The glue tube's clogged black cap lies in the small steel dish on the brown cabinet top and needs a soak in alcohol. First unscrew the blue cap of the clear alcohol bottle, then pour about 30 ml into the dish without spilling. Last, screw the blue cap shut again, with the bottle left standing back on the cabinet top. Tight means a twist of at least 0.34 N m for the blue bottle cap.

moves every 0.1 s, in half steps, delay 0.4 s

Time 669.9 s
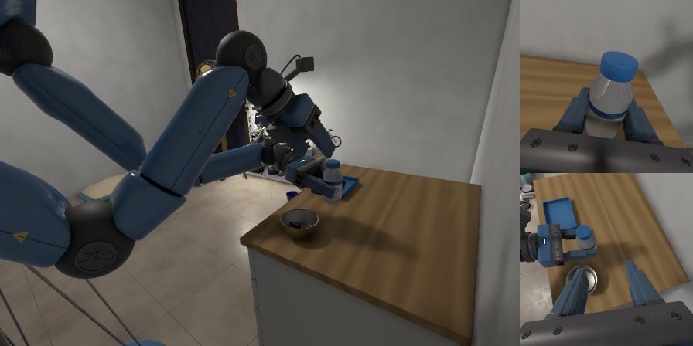C521 R525538382553577535568486428054e442545325 L540570400572526435433500426048e425554414

R482534527472494538500 L471500490500486500500
R472532511471496537500 L478500491501490498500
R470524501473496531500 L483498494501492498500
R471514495481498524500
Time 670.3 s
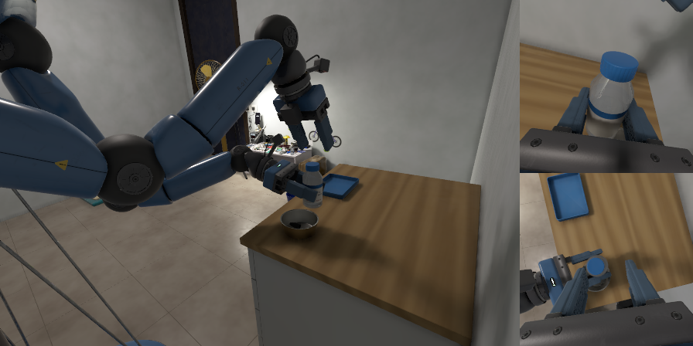C521 R527541395531592523574492434054e452527337 L529570396583526451450500414048e405565405

R479506492488500516500
hold
R498500499
hold
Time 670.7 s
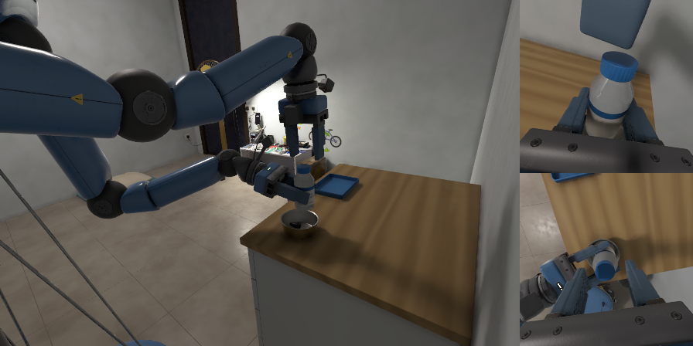C521 R521547398505600504578498437054e457507345 L524570395587526458457500410048e396567402

hold
R500508500
R501516498
R501524498
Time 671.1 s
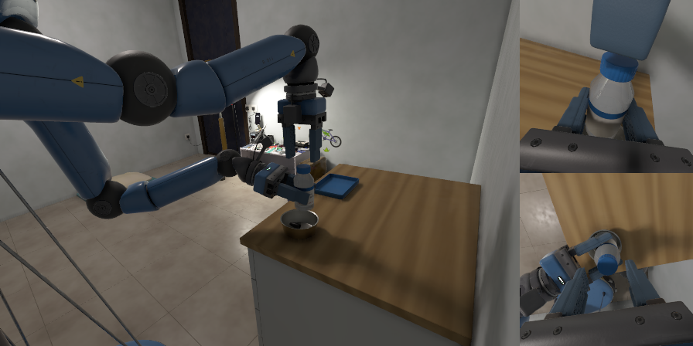C521 R519548397500600500578500437054e458501347 L524570395587526458457500410048e396567402

R501528498
R499526497
R498520499
R500510500
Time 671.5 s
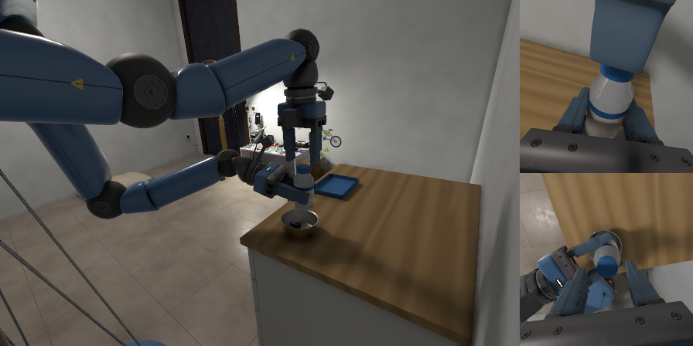C521 R519550397500600500578500437054e458502347 L524570395587526458456500410048e396567402

hold
hold
hold
hold
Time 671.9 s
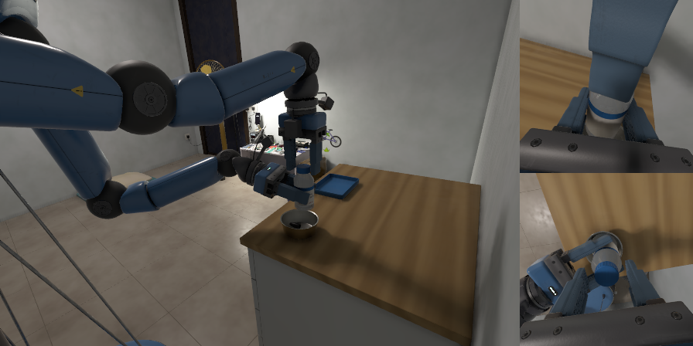C521 R519555397500600500578500437054e458504346 L524570395587526458456500410048e396567402

R500498500500500500493
hold
hold
hold
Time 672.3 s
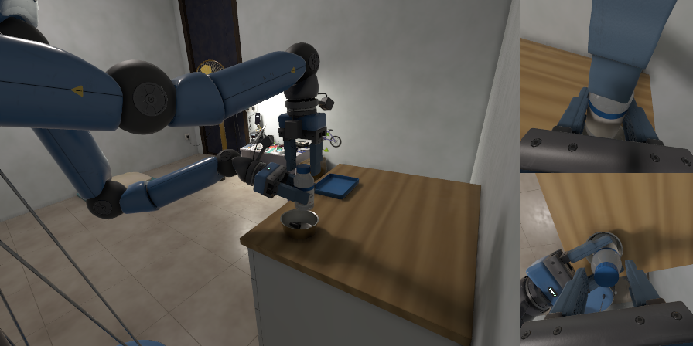C521 R520555397500600500578500437054e458504346 L524570395587526458456500410048e396567402

R498500499500500500493
hold
R500500500500500500493
R499498502
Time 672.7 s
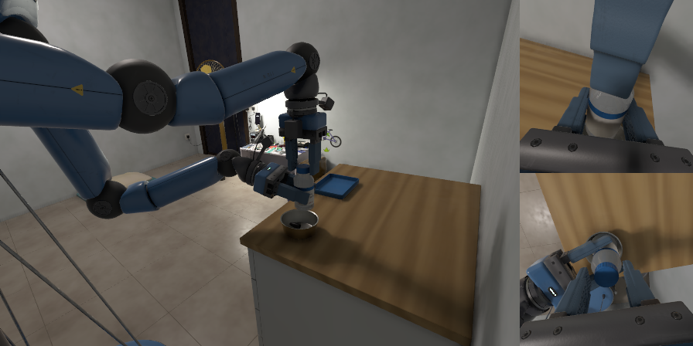C521 R520555397500600500578500437047e458504346 L524570395587526458456500410048e396567402

R500498500500500500493
hold
R498500499500498500500
R498500499500488500500
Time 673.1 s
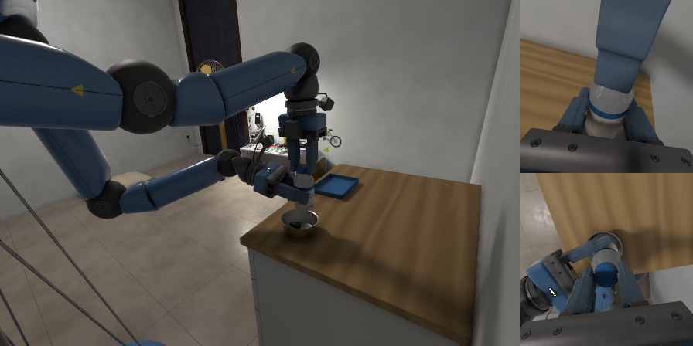C521 R520555397500600500578500437033e458504346 L524570395587526458456500410048e396567402

R500500500500474500493
R500498500500456500504
R500498500500438500500
R501500498500416500500 L496498498500508500500
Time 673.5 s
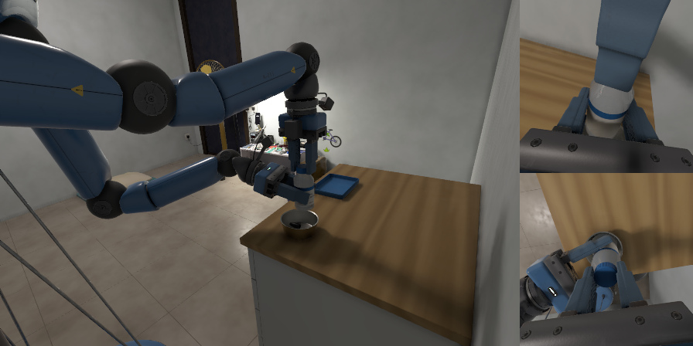C521 R520555397500600500579500438031e458504346 L524570395587526458457500410048e396567402

R501500498500398500500 L496498498500512500500
R501498498498392499500 L498498499498514499500
R500498500498394499500 L498498499498514499500
R500500500500394500500 L498500499500512500500
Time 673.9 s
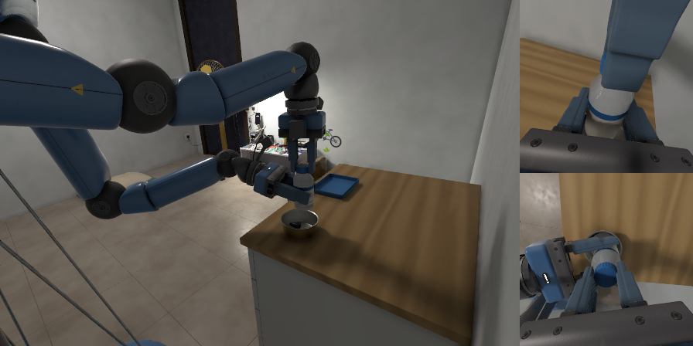C521 R519555397500600500596500471031e458504346 L524570395588526459458500409048e396567402

R499498497500394500500 L498498499500514500500
R499498497500394500500 L497498496500516500500
R498500499500394500500 L496500498500516500500
R500500500500394500500 L498500499498516499500
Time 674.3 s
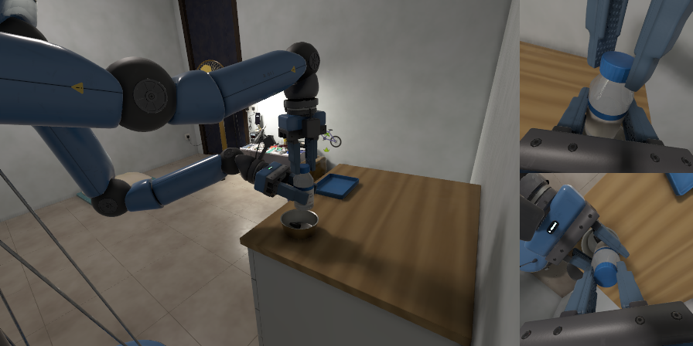C521 R520555397500600500587500549031e458503346 L524570394583526451449500414048e398567403

R498498499498394499500 L498498499498516499500
R498498499497394501500 L496496498500518500500
R498498499499394502500 L496498498500518500500
R499498497500394500500 L498498499500518500500
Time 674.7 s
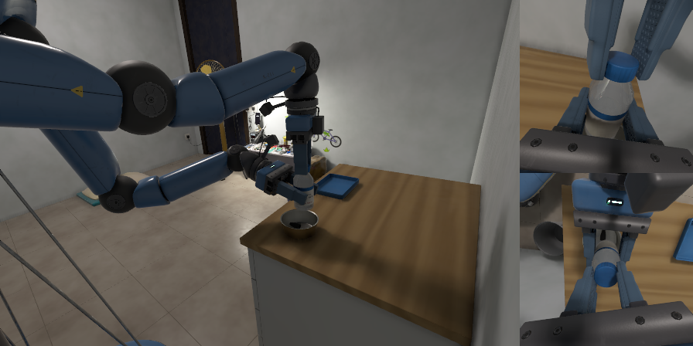C521 R520555397500600501525499597031e458504346 L524570394576526441439500421048e402566405

R499500497498394499500 L496500498500518500500
R499500497497394501500 L498498499498518499500
R499498497497394501500 L498498499500518500500
R499498497500394500500 L497498501500518500500
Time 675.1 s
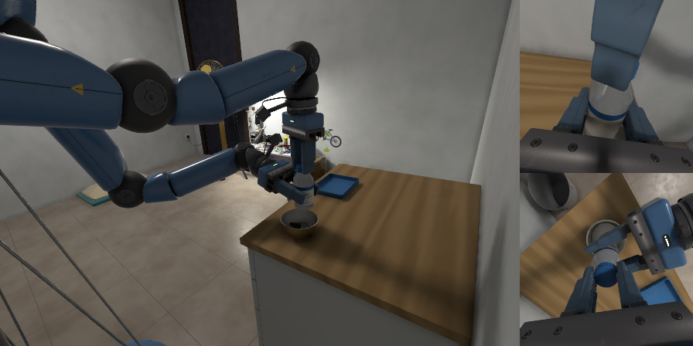C521 R520555397500600501447500585031e458504346 L523570393568526431429500430048e407564408

R499500497499394502500 L496500500500518500500
R499500497497394501500 L496500498500518500500
R499498497498394499500 L498498499498516499500
R498498499498394499500 L497498501501516498500
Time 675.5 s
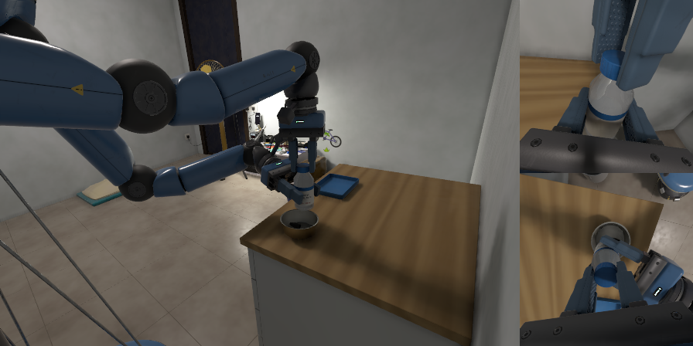C521 R520555397501600501402500520031e458504346 L523570393557526422420500441048e413561411

R498498499498394499500 L497498501501516498500
R499498497498392499500 L497498501500514500500
R499500497497394501500 L496500500500512500500
R499498497499394502500 L497498501500512500500
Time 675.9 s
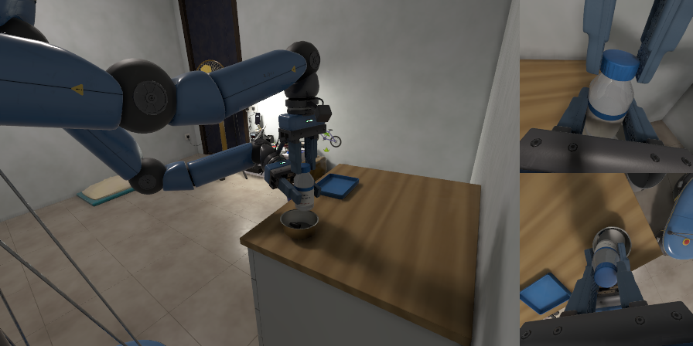C521 R520555397500600501418501443031e458504346 L522570392547526415412500452048e419557414

R499498497500396500500 L497498501500512500500
R499500497498412499500 L497498501500508500500
R499498497498432499500 L497500501500506500500
R500492500500462500500 L499498502
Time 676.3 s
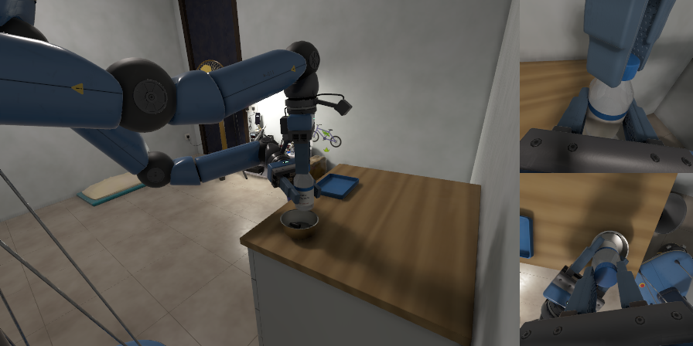C521 R520555397500600500486500401031e458504346 L522570392537526411408500461048e424554416

R500490500
R498492499
R498496499
hold
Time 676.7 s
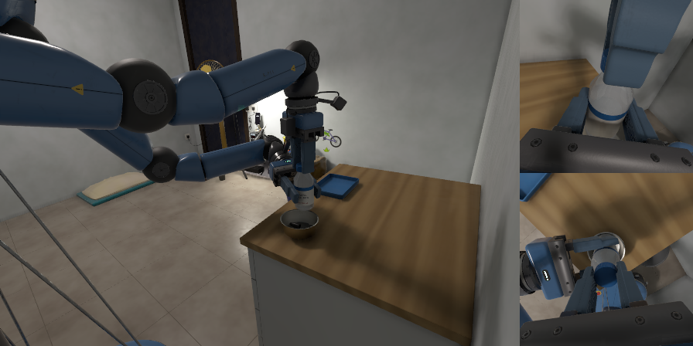C521 R520554397500600500544500410031e458504346 L521570392532526409405500467048e428551417

hold
R500484500
R500470500
R498464499 L502500501503500495500
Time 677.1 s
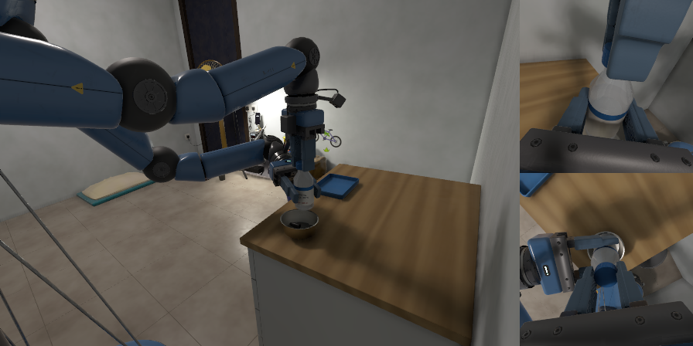C521 R520553397500600500546500411031e458503346 L521570392532526409405500467048e428551417

R498466499 L506500501506498487500
R500478500 L512500504512498481500
R500492500 L515500505516498477500
L517498506517498470500
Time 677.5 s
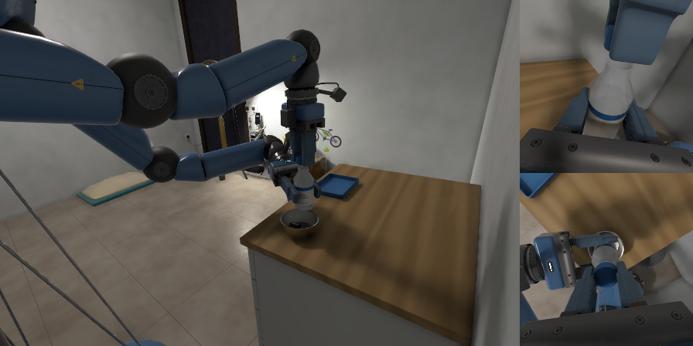C521 R520549397500600500545500411031e458502346 L521570392532526409406501467048e428551417

L517500506519498467500
L519500507521496466500
L519500507521496466500
L519504507519498467500
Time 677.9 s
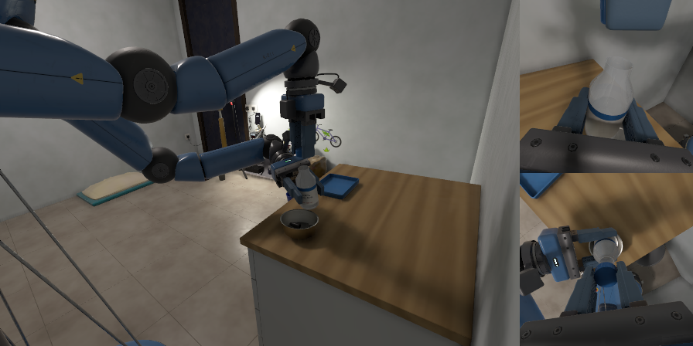C521 R520545397500600500545500411031e459500347 L524570393537529412407519467048e428552417

L520508505519498467500
L520512505520496468500
L519514507521496466500
L519514507521498466500
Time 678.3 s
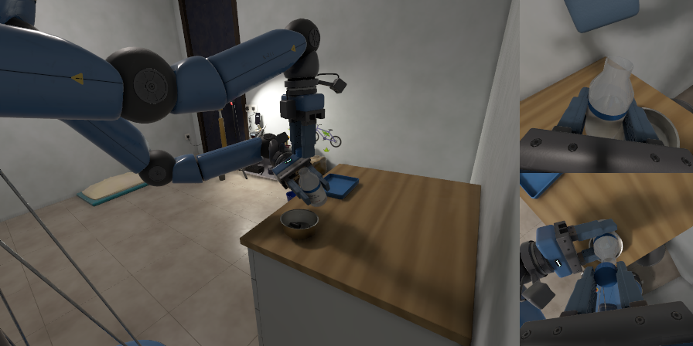C521 R520545397500600500545500411031e459500347 L529570395547532418417547470048e426553416

L519514507519498467500
L517514506518498469500
L514514507518498473500
L511510505512498479500
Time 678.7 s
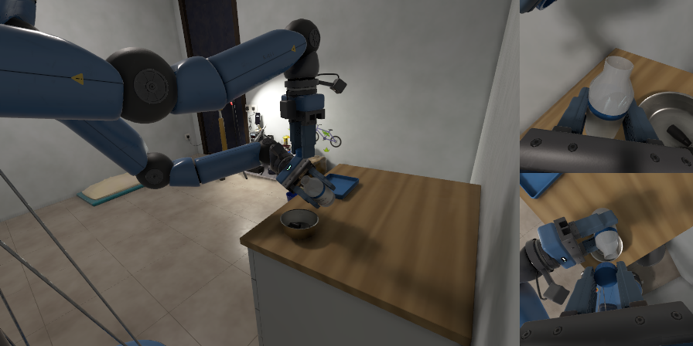C521 R520545397500600500545500411031e459501347 L533573396557531424433571478048e424554415

L507506504507498486500
L504502502504498493500
hold
hold
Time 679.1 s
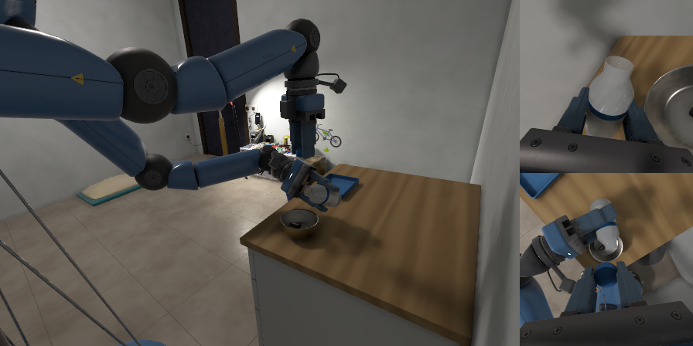C521 R520545397500600500545500411031e459501347 L537577398564527428450586488048e424555414

hold
hold
L498496499
hold
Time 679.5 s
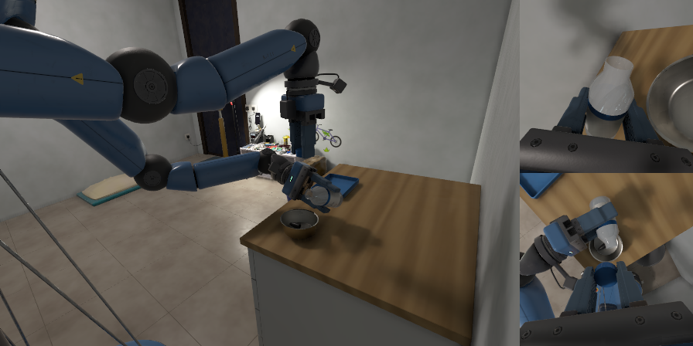C521 R520545397500600500545500411031e459501347 L537577398566526430455589490048e423555414

hold
hold
hold
hold
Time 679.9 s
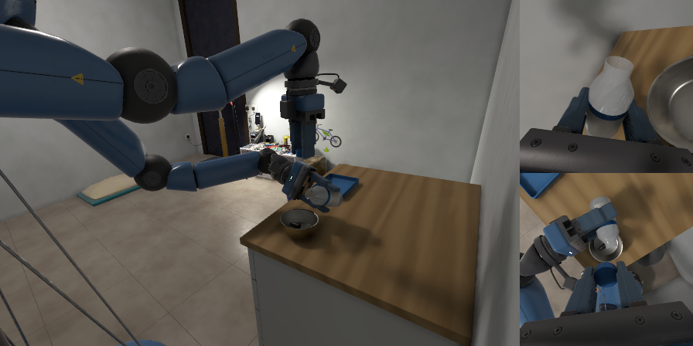C521 R520545397500600500545500411031e459501347 L537577398566526430455588490048e423555414

hold
hold
hold
hold
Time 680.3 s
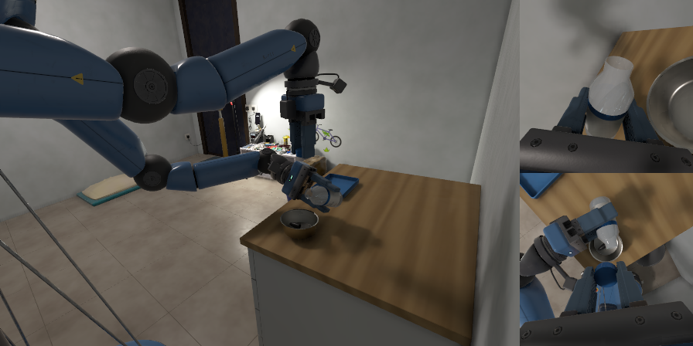C521 R520545397500600500545500411031e459501347 L537577398566526429455588490048e423555414

hold
L500498500510504489500
L501498498522508478500
L501500498527510473500
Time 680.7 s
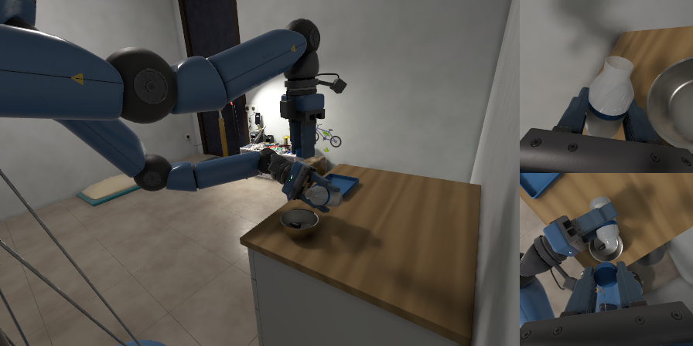C521 R520545397500600500545500411031e459501347 L537577398566526429455588490048e423555414

L498500499526512470500
L498498499521510475500
L500498500517506484500
L500498500509504491500
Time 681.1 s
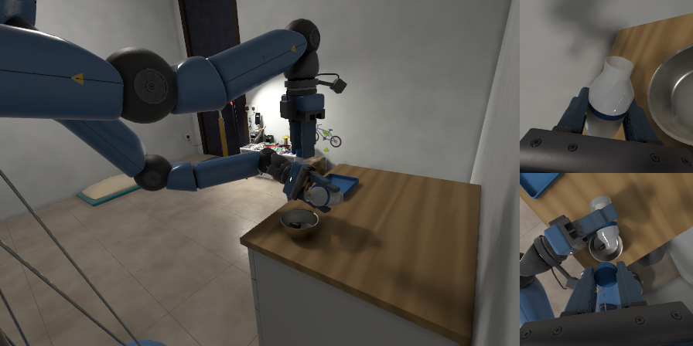C521 R520545397500600500545500411031e459501347 L538577398566526430464593501048e423555414

L500498500504502496500
hold
L498500499501500498500
L498500499502500496500
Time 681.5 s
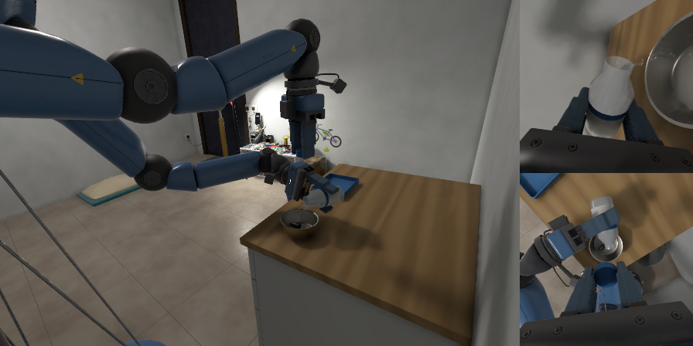C521 R520545397500600500545500411031e459501347 L538577398566526429480596517048e423555414

hold
L500498500501500498500
hold
L500498500503502499500
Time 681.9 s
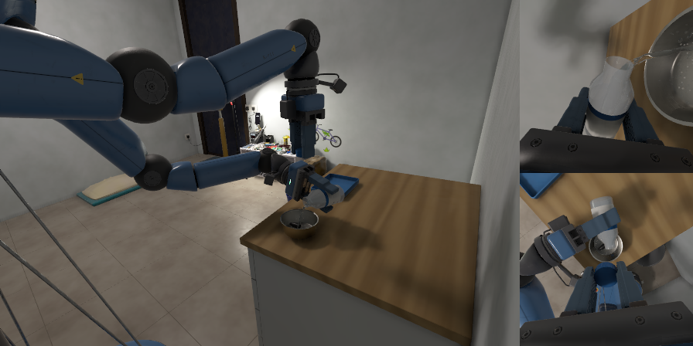C521 R520545397500600500545500411031e459501347 L537577398566526429482597519048e423555414

L500498500504502497500
hold
L498500499501500498500
hold
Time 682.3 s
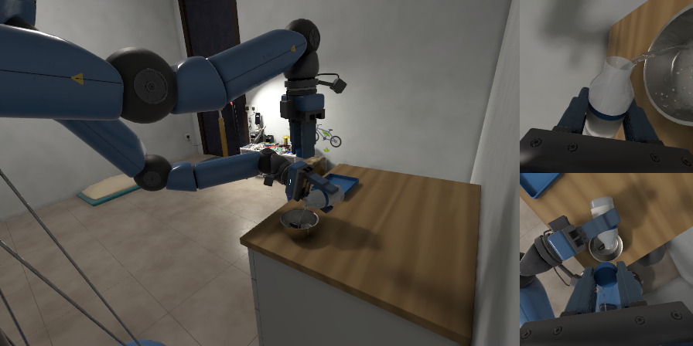C521 R520545397500600500545500411031e459501347 L537577398566526429484597520048e423555413

L500498500501500498500
hold
L500500500504502497500
hold
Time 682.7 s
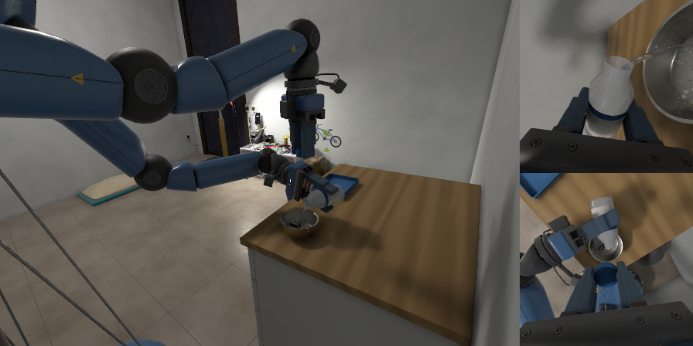C521 R520545397500600500545500411031e459501347 L537577398566526429485597522048e423555414

hold
L498498499501500498500
L498498499502500496500
hold
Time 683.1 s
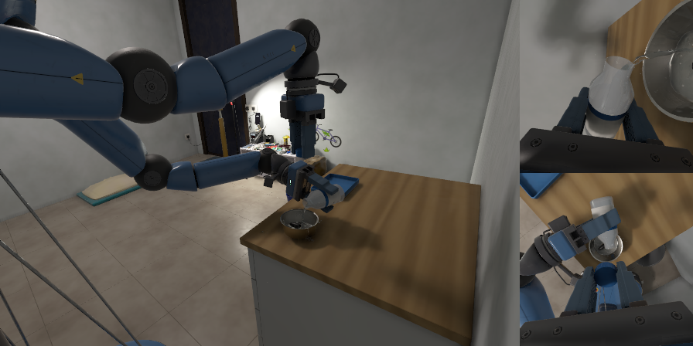C521 R520545397500600500545500411031e459501347 L538577398566526429487596523048e423555414

L500498500503502499500
L500498500503502499500
L499500502502500496500
hold
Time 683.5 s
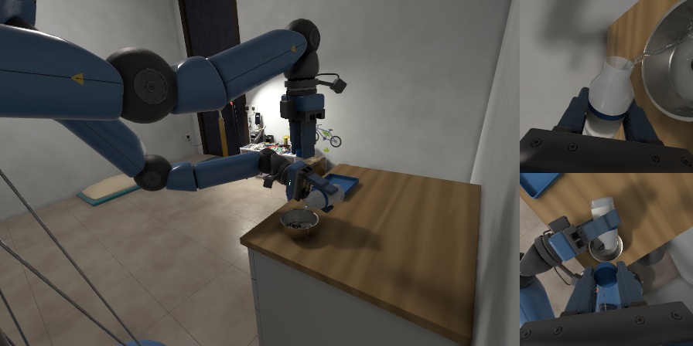C521 R520545397500600500545500411031e459501347 L537577398566526429489596524048e423555413

L500498500501500498500
L500498500503502499500
hold
L500498500494496508500
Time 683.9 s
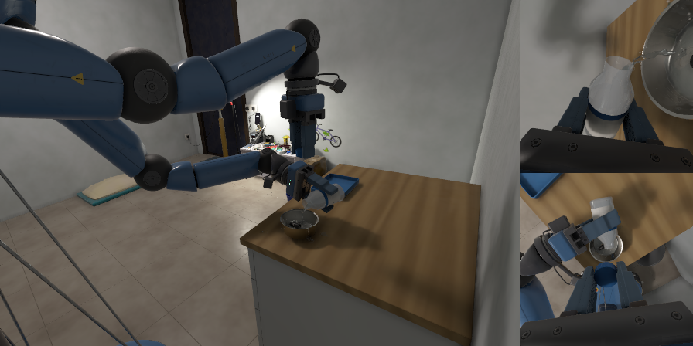C521 R520545397500600500545500411031e459501347 L537577398566526429490596526048e423555414

L500498500483492516500
L498500499473490527500
L498500499467488535500
L500498500465486539500
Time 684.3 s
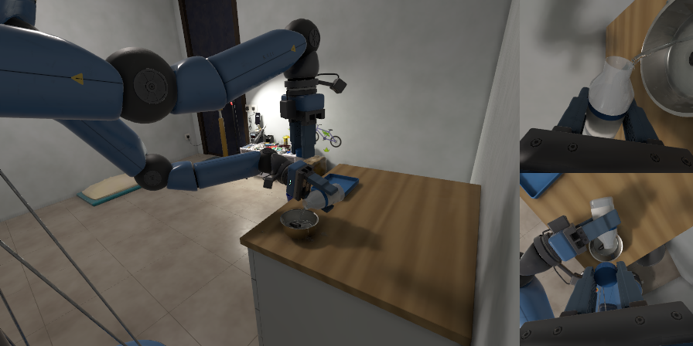C521 R520545397500600500545500411031e459501347 L537577398566526429490596526048e423555414

L498496499465488539500
L489490495470494539500
L481484493474498539500
L479480492477502538500
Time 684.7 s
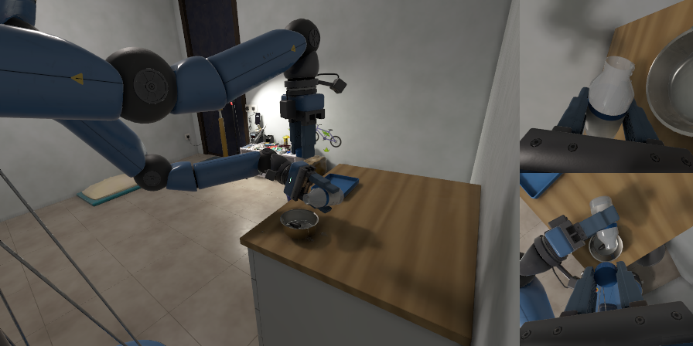C521 R520545397500600500545500411031e459501347 L537577398566526429467594504048e423555414

L479482492478504536500
L479482492479504534500
L479484492481502533500
L481486493481502533500
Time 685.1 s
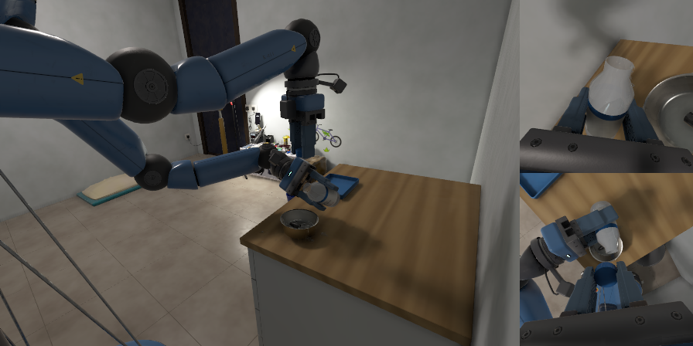C521 R520545397500600500545500411031e459501347 L535575397561529426441579482048e423555414

L481488493480502532500
L479492492480502532500
L479496492480504532500
L479498492480504532500
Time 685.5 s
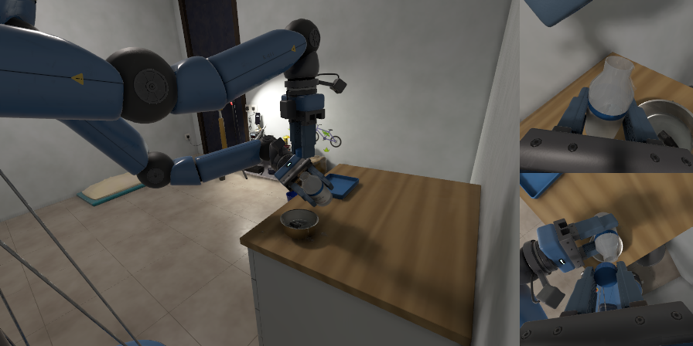C521 R520545397500600500545500411031e459501347 L530571395551532420422557473048e425554415

L481498493481502533500
L481498493482502531500
L483496494482502527500
L489498495488502521500
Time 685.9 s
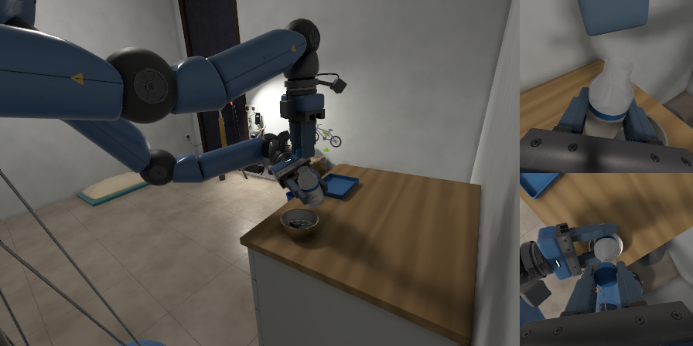C521 R520545397500600500545500411031e459501347 L526570394541530414411531468048e426553416

L493498496491502513500
hold
L497500501498500504500
hold
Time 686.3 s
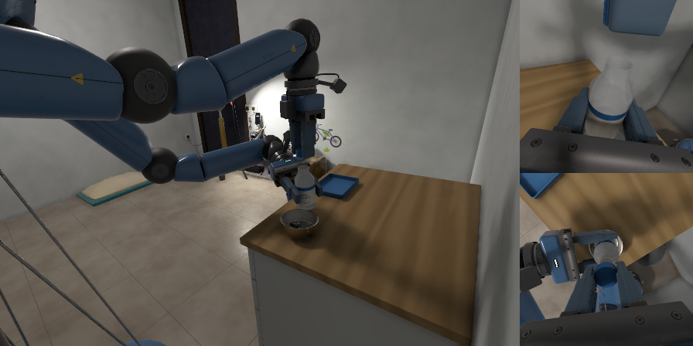C521 R520545397500600500545500411031e459501347 L522570392534527410406506467048e427552417

hold
hold
hold
hold
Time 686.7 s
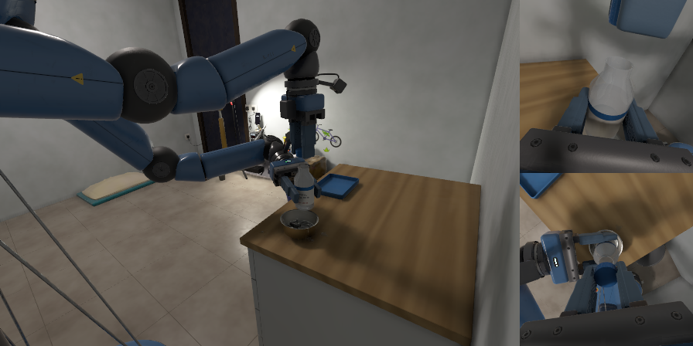C521 R520545397500600500545500411031e459501347 L522570392532526409406499467048e428551417

hold
hold
hold
hold
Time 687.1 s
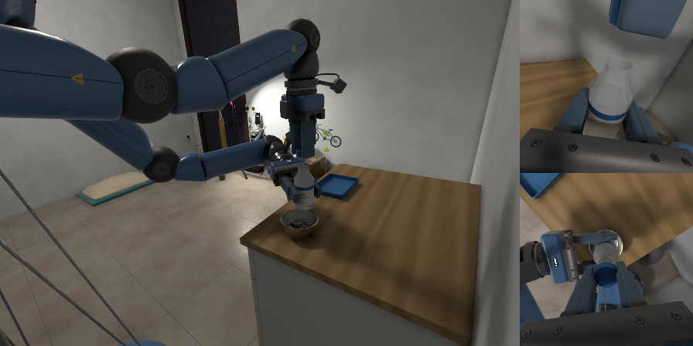C521 R520545397500600500545500411031e459501347 L522570392532526409406500467048e428551417

hold
hold
hold
hold
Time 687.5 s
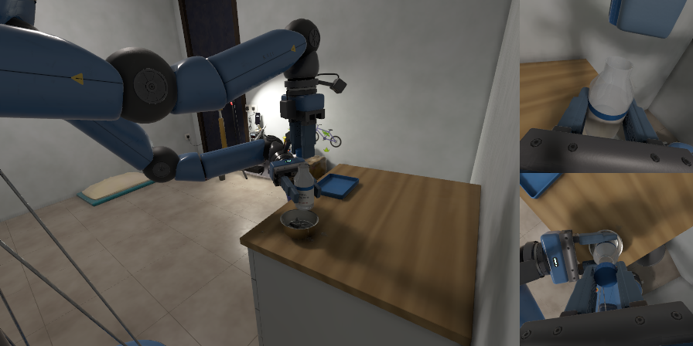C521 R520545397500600500545500411031e459501347 L522570392532526409406500467048e428551417

hold
hold
hold
hold
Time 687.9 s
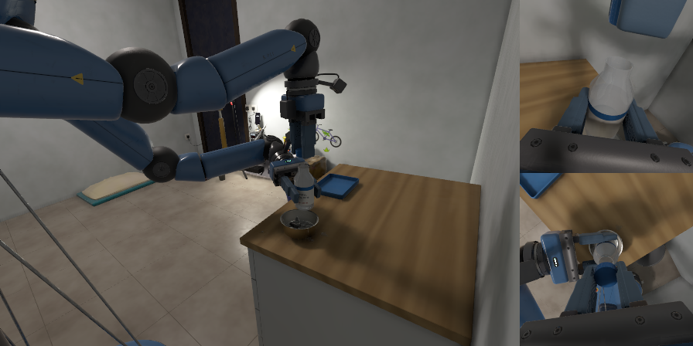C521 R520545397500600500545500411031e459501347 L522570392532526409406500467048e428551417

hold
hold
hold
hold
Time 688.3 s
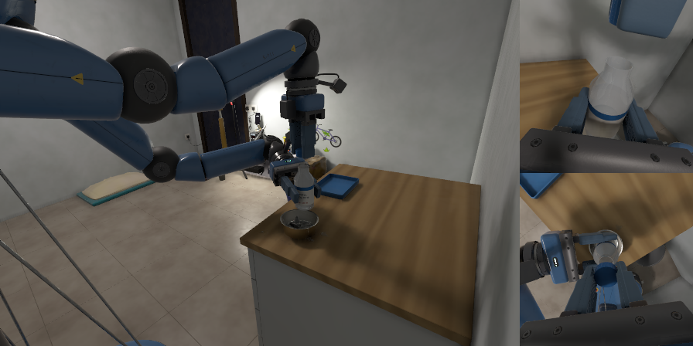C521 R520545397500600500545500411031e459501347 L522570392532526409406500467048e428551417

hold
hold
R500512500
R500526500
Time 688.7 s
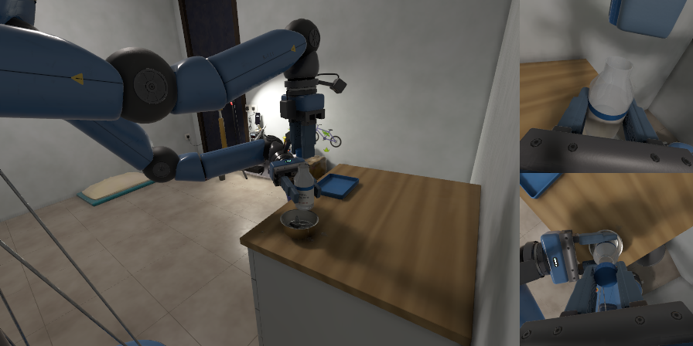C521 R520545397500600500545500411031e459501347 L522570392532526409406500467048e428551417

R498534499
R498536499
R500532500
R500522500
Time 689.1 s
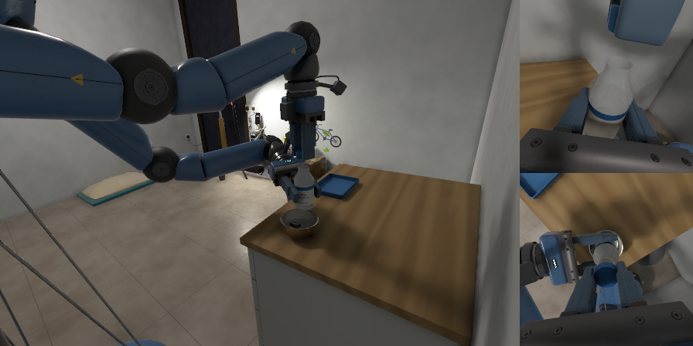C521 R520547397500600500545500411031e458501347 L521569392532526409406500467048e428551417

R500510500500508500500
R498506499500522500500
R498506499500540500500 L501494498501498498500
R498506499500560500500 L501494498501496498500
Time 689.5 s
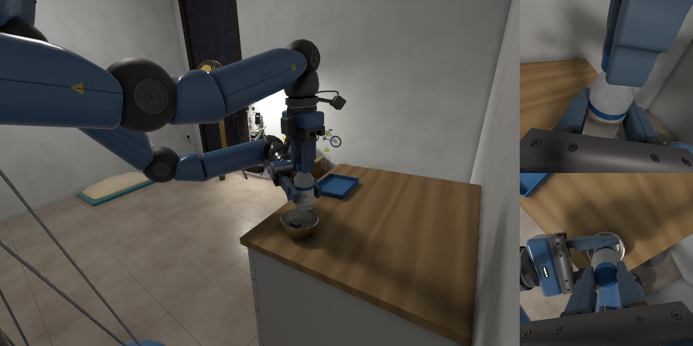C521 R520554397500600500546500411031e458504346 L522570392532526409406499467048e428551417

R498506499500582500500 L500494500501494498500
R498506499500600500500 L500494500501492498500
R500506500500608500500 L502494501501490498500
R500506500499610502500 L502494501499490497500
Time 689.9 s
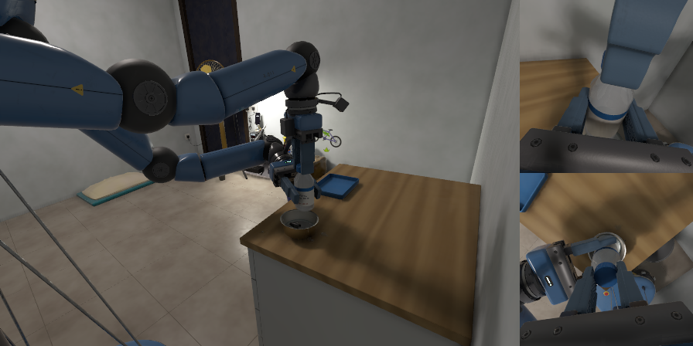C521 R520555397500600500524500403031e458504346 L522570392533526409406499466048e428551417

R498506499499610502500 L500494500499488497500
R499506497500610500500 L500494500501488498500
R499506497500610500500 L502494501501488498500
R499504497499610502500 L502494501502486496500
